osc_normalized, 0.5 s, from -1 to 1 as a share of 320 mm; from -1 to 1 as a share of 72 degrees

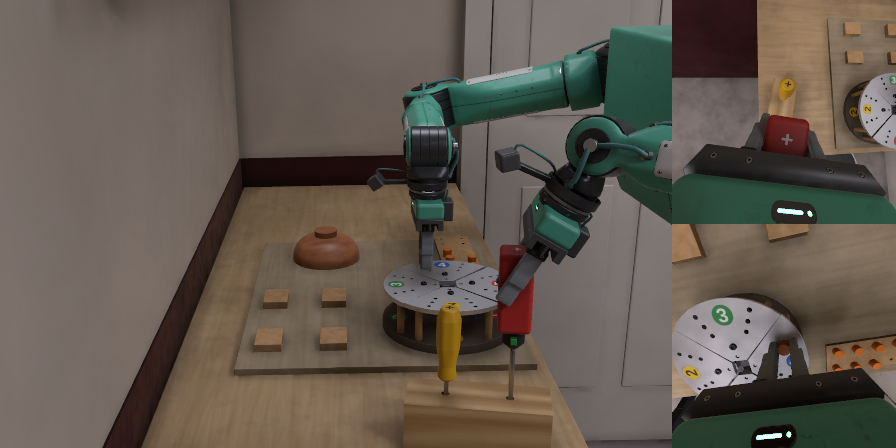R 509 -15 104, 1 0 -100, -6 -100 0, 17. L 478 404 230, 47 -12 -87, -25 -97 0, 42. Base. Camera 743 1322 635, -5 -95 -32, -100 6 -2

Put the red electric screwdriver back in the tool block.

[0.000, 0.000, 0.000, 0.000, 0.000, 0.000, 0.36, 0.001, -0.001, -0.103, 0.000, 0.000, 0.000, 0.43, 0.000, 0.000, 0.000]
